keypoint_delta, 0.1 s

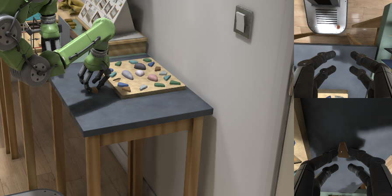R -188 732 1700, -20 94 28, -81 0 -58, 19, tips 18 -17 146, 18 18 146, -18 18 146, -18 -18 146. L -361 682 1834, 3 100 1, -40 0 92, 30, tips 18 23 147, 18 -23 146, -18 -23 147, -18 23 146. Base. Camera 757, 1 42 91, 100 -2 0

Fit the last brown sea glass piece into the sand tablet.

R500501500493501495507501505t500504498i500493498m500494498r500506497 L500500500501500496498500504t500500499i500500500m500501500r500500500 B500500500
